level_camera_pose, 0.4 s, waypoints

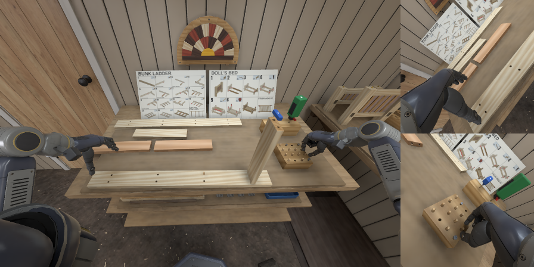R 485 514 419, 0 100 0, -37 0 93, 9, tips 15 30 124, 15 64 126, 6 44 75, -10 40 66, -21 39 59. L -355 440 322, -1 100 0, -32 0 -95, 96, tips 15 9 124, 21 -103 125, 4 -102 126, -12 -103 121, -28 -102 103. Base. Head 10 44. Camera 1418, 0 69 72, 100 0 0
R621628355500600500463500593009t500500500i500500500m500500500r500500500l500500500 L411610331499600500468500405096t500500500i500500500m500500500r500500500l500500500 B500500500 E500500

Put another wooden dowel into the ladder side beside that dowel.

R621631355500600500463500593009t501501500i499500499 Li500501500
